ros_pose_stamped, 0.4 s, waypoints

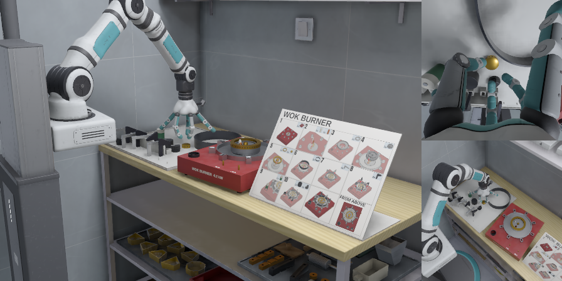R 593 187 66, 0 0 -100, -67 -74 0, 43, tips 0 -30 146, 110 -36 131, 17 24 146, -18 23 147, -113 -37 129. Base. Camera -443 -1584 626, 53 80 -28, 84 -55 -1
pose: {position: {x: 0.5929, y: 0.1873, z: 0.0656}, orientation: {x: 0.933, y: -0.359, z: -0.002, w: 0.000}}
gripper: {position: 0.0429}
thumb: {thumb_x: 0.0000, thumb_y: -0.0297, thumb_z: 0.1465}
index: {index_x: 0.1104, index_y: -0.0358, index_z: 0.1315}
middle: {middle_x: 0.0173, middle_y: 0.0238, middle_z: 0.1464}
ring: {ring_x: -0.0175, ring_y: 0.0235, ring_z: 0.1466}
little: {little_x: -0.1129, little_y: -0.0369, little_z: 0.1290}
base: {forward: 0.0000, left: 0.0000, turn_left: 0.000}

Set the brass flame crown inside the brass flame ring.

pose: {position: {x: 0.5925, y: 0.1877, z: 0.0248}, orientation: {x: 0.934, y: -0.359, z: 0.002, w: 0.001}}
gripper: {position: 0.0427}
index: {index_x: 0.1134, index_y: -0.0367, index_z: 0.1285}
middle: {middle_x: 0.0171, middle_y: 0.0233, middle_z: 0.1464}
ring: {ring_x: -0.0169, ring_y: 0.0235, ring_z: 0.1464}
little: {little_x: -0.1135, little_y: -0.0373, little_z: 0.1284}
base: {forward: -0.0001, left: 0.0000, turn_left: 0.000}
